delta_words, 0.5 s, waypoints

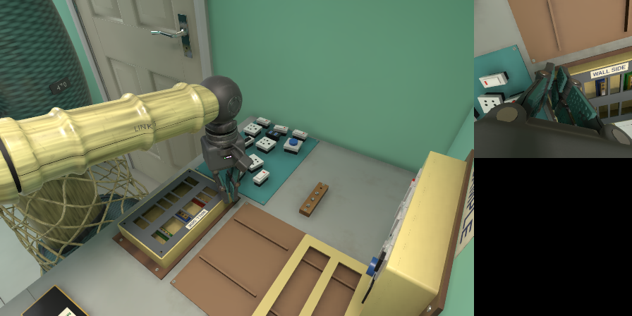R -41 482 464, 1 100 -3, -93 0 -36, 8. Camera 1321, -2 64 77, 100 4 0

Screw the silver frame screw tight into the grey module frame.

R left 10 down 2 near 1 cw 35 close 8
